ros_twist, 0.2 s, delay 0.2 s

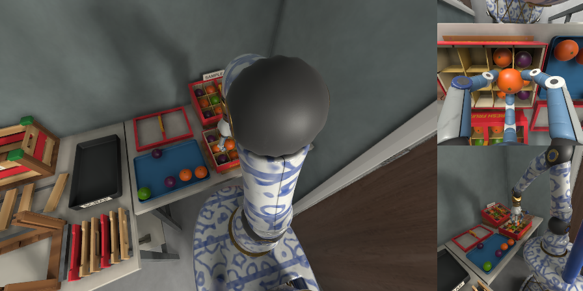R 373 -16 111, 0 1 -100, 41 91 1, 44, tips 0 -31 146, 26 14 146, -26 15 146. Base. Head -16 56. Camera 8 131 672, 54 -15 -83, -27 -96 0

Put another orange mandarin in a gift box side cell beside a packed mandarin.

twist: {linear: {x: -0.025, y: -0.143, z: -0.079}, angular: {x: 0.00, y: 0.00, z: 0.00}}
gripper: {position: 0.030}
thumb: {thumb_x: 0.000, thumb_y: 0.000, thumb_z: 0.000}
index: {index_x: 0.000, index_y: 0.000, index_z: 0.000}
middle: {middle_x: 0.000, middle_y: 0.000, middle_z: 0.000}
cmd_vel: {linear: {x: 0.000, y: 0.000}, angular: {z: 0.00}}
head: {pan: 0.00, tilt: 0.00}
